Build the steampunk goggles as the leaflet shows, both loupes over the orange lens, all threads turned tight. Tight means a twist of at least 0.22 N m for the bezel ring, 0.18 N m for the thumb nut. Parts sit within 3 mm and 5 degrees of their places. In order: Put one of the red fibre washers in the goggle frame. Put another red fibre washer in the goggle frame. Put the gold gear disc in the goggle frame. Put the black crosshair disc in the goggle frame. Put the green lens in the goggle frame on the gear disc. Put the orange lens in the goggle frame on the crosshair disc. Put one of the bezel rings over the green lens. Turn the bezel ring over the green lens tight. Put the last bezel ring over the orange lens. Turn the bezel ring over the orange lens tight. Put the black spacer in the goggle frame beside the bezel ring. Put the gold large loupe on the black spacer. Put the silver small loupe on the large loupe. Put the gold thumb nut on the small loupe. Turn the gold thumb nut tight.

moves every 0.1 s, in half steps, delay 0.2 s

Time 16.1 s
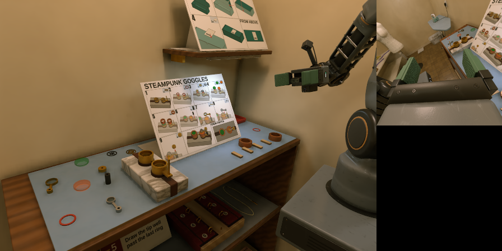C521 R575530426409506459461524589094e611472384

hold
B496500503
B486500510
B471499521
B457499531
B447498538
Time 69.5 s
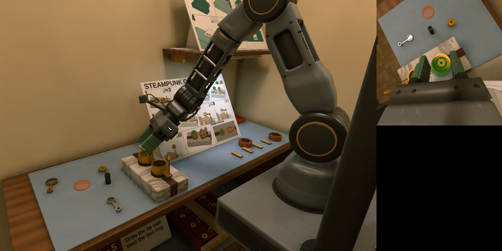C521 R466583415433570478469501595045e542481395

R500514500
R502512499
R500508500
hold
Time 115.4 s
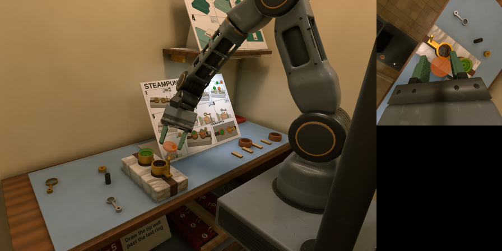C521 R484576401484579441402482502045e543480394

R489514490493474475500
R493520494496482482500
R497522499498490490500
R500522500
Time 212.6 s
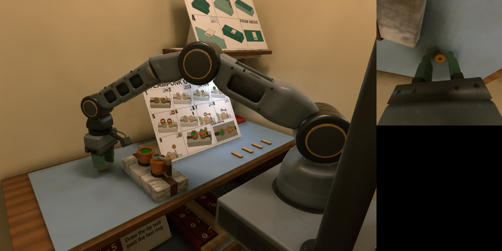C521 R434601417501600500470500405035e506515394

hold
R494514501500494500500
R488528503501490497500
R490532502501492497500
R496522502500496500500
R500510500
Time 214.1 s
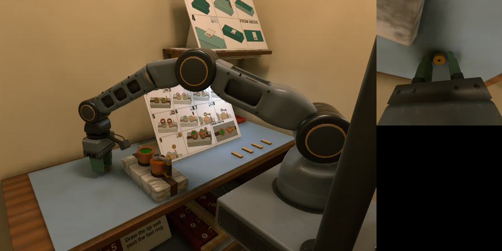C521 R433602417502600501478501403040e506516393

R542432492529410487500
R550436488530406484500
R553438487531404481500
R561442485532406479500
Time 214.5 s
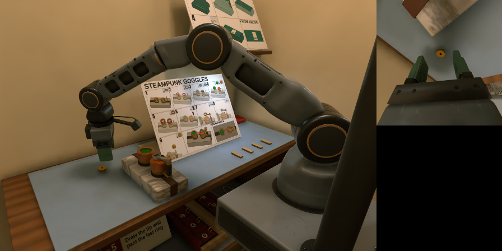C521 R440588416502598520536518409056e514500386

R568446485533408476500
R570452486534410478500
R572458489535412480500
R571468487536412482500
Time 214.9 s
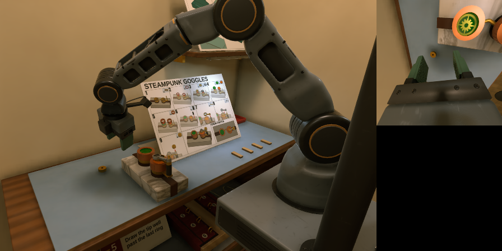C521 R454576413495591541588523458056e529485379

R570476484534412482500
R569486477531416481500
R565498475527422483500
R554510473520436486500
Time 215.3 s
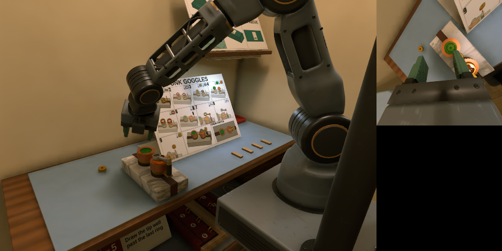C521 R468570410475581553596513525056e548475375

R540518477513456490500
R521524488506476493500
R507524497
R500518500
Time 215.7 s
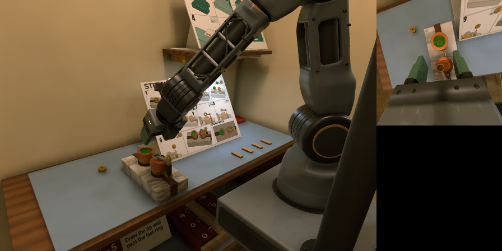C521 R479573404460577550577499563056e556473374

R500508500
R500502500
hold
hold
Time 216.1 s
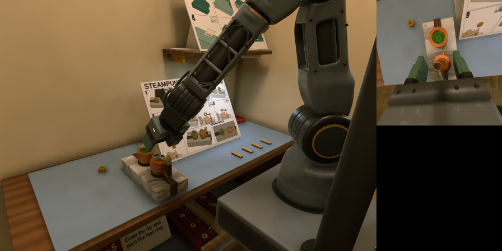C521 R479575404461577549577499564056e554473374

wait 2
R500514500
R500526500
R500528500
R500520500
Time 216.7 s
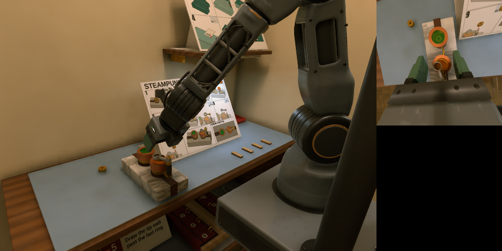C521 R479578404461578549577499563056e552474374

hold
hold
R500500500
hold
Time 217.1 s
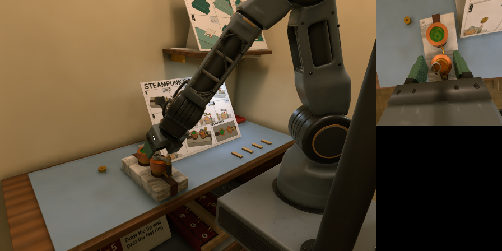C521 R479580404461577549577499563056e550474375

hold
R500502500500500500464
hold
hold
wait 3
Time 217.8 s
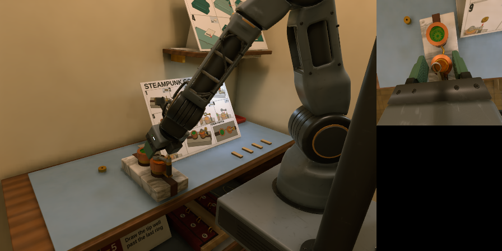C521 R479581404461577549577499563039e549475375

hold
hold
hold
R501500502500500500496
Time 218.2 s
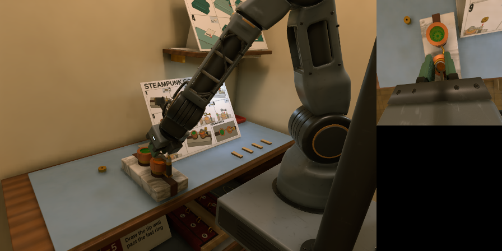C521 R479580404461577549577499563023e549475375

hold
hold
hold
R500500500
hold
hold
R500500500500500500512
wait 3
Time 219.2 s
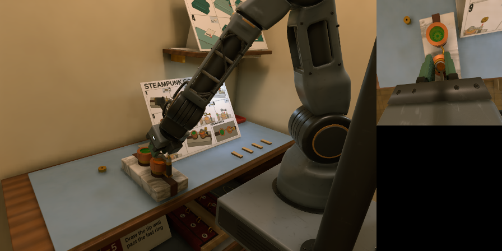C521 R479580404461578549577499563023e549475375

hold
hold
R500486500
R500462500
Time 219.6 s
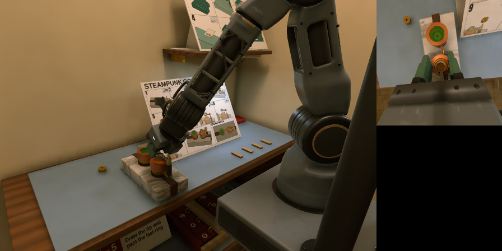C521 R479581404461577549577499563035e549475375

R483454506498500496500
R448468515496500486500
R413492522491498476500
R396514523486494469500
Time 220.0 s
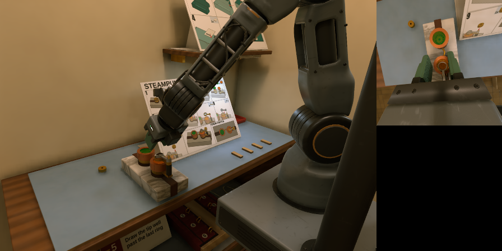C521 R475573406464580549577497563035e552474375

R396530523480492470500
R396540523473490470500
R401548528471488469500
R405554532467488471500
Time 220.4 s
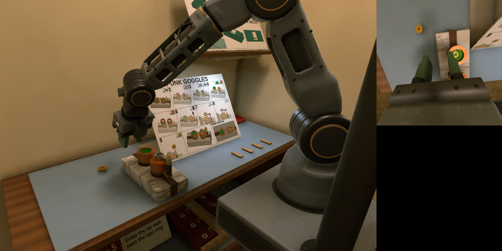C521 R450579411483593532572489569035e530484380

R416560534466488474500
R428564530467488480500
R448562521472488486500
R469556514479492492500
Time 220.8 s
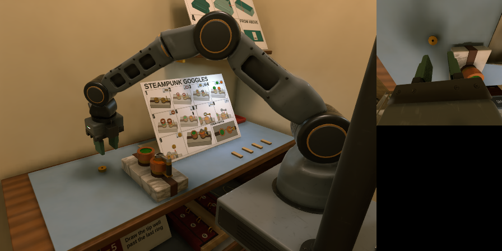C521 R435590417497599510565494576035e511507390

R486544508488496497500
R495532504495498498500
R498520501
R500512500
